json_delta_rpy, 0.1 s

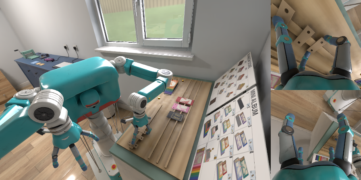R 456 -163 208, -1 -1 -100, 0 100 -1, 126, tips 0 -73 123, 72 0 123, 0 72 123, -72 0 123. L 421 139 24, -1 0 -100, -94 -35 1, 55, tips 0 37 123, 91 0 113, 0 -32 123, -93 0 112. Base. Camera 814 -109 611, -70 44 -56, 60 79 -13

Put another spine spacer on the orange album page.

{"left": {"grip": 0.32, "index": {"index_x": -0.3, "index_y": 0.0, "index_z": 1.0}}}
